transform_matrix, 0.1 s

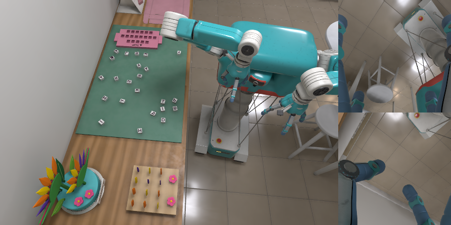R 308 -174 285, 1 0 -100, 0 100 0, 35, tips 0 -24 123, 96 0 109, 0 24 123, -96 0 109. L 416 33 271, 0 0 -100, 0 -100 0, 126, tips 0 73 123, 73 0 123, 0 -73 123, -73 0 123. Base. Camera 911 -332 983, -50 -9 -86, -21 98 2
right matrix: -1.000 0.000 0.007 0.308 0.000 1.000 0.000 -0.174 -0.007 0.000 -1.000 0.285; gripper: 0.035; thumb: 0.000 -0.024 0.123; index: 0.096 0.000 0.109; middle: 0.000 0.024 0.123; ring: -0.096 0.000 0.109
left matrix: 1.000 0.000 -0.002 0.416 0.000 -1.000 0.000 0.033 -0.002 0.000 -1.000 0.271; gripper: 0.126; thumb: 0.000 0.073 0.123; index: 0.073 0.000 0.123; middle: 0.000 -0.073 0.123; ring: -0.073 0.000 0.123
base: 0.000 0.000 0.000

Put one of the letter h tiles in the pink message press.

right matrix: -1.000 0.000 0.006 0.308 0.000 1.000 0.000 -0.174 -0.006 0.000 -1.000 0.284; ring: -0.097 0.000 0.108
left matrix: 1.000 0.001 -0.001 0.416 0.001 -1.000 0.000 0.033 -0.001 0.000 -1.000 0.271
base: -0.019 0.004 -0.078
